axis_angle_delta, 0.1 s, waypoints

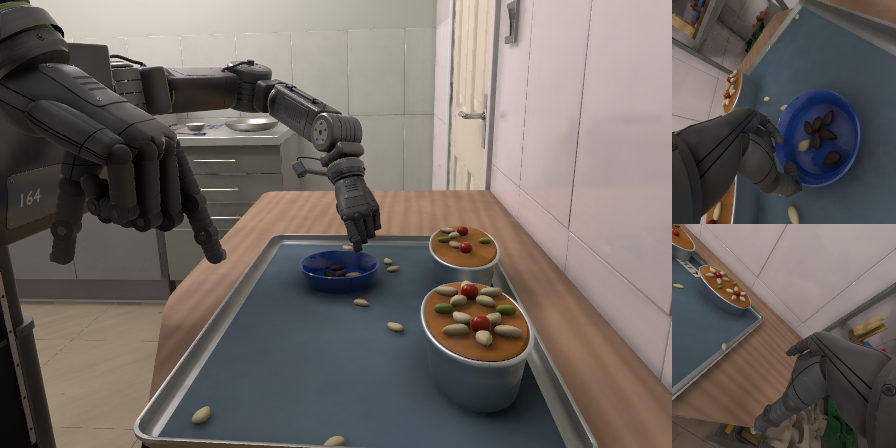R 419 -309 1166, 0 0 -100, 99 13 0, 61, tips 12 -11 103, 13 89 104, 5 36 62, -8 33 55, -18 33 50. L 468 242 982, 13 13 -98, -34 94 8, 17, tips 13 -18 91, 14 -58 91, 5 -36 62, -8 -33 56, -18 -33 50. Base. Camera 607 -600 1273, -19 94 -28, 98 19 -2

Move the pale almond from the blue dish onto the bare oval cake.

right position: 0.0 0.0 0.0; rotation: 0.40 0.53 0.75 0.6; gripper: 6.1; thumb: 0.0 0.1 0.0; index: 0.0 -0.1 0.0; middle: 0.0 0.0 0.0; little: 0.1 0.0 -0.1
left position: 0.3 -1.4 -1.8; rotation: -0.33 -0.94 0.05 5.2; gripper: 1.4; thumb: 0.1 -0.1 0.0; index: 0.0 0.3 0.0; middle: 0.0 0.0 -0.1; ring: 0.0 0.0 -0.1; little: 0.0 0.0 0.0
base: 0.0 0.0 0.0
